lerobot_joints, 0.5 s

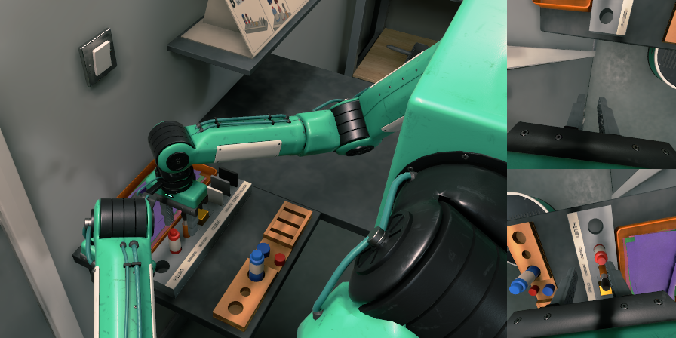R joints 33 10 -51 87 32 -101 -41, 547 -29 118, 0 0 -100, 100 1 0, 46. L joints 28 34 -47 111 33 -93 -40, 536 178 174, 26 -1 -96, -96 1 -26, 20. Torso joints 845. Base. Camera 102 527 947, 33 -64 -69, -88 -47 2
{"right_j1.pos": 33.4, "right_j2.pos": 10.0, "right_j3.pos": -50.7, "right_j4.pos": 86.8, "right_j5.pos": 31.7, "right_j6.pos": -101.0, "right_j7.pos": -40.6, "right_grip.pos": 42, "left_j1.pos": 28.4, "left_j2.pos": 33.7, "left_j3.pos": -47.5, "left_j4.pos": 111.4, "left_j5.pos": 32.5, "left_j6.pos": -93.3, "left_j7.pos": -40.0, "left_grip.pos": 18, "t1.pos": 845.4, "forward.pos": 0.0, "left.pos": 0.0, "turn_left.pos": 0.0}

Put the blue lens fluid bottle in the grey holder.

{"right_j1.pos": 23.7, "right_j2.pos": 16.4, "right_j3.pos": -52.8, "right_j4.pos": 104.9, "right_j5.pos": 29.5, "right_j6.pos": -105.3, "right_j7.pos": -33.4, "right_grip.pos": 44, "left_j1.pos": 28.4, "left_j2.pos": 33.7, "left_j3.pos": -47.5, "left_j4.pos": 111.3, "left_j5.pos": 32.6, "left_j6.pos": -93.3, "left_j7.pos": -40.0, "left_grip.pos": 18, "t1.pos": 845.4, "forward.pos": 0.1, "left.pos": 0.1, "turn_left.pos": 0.0}
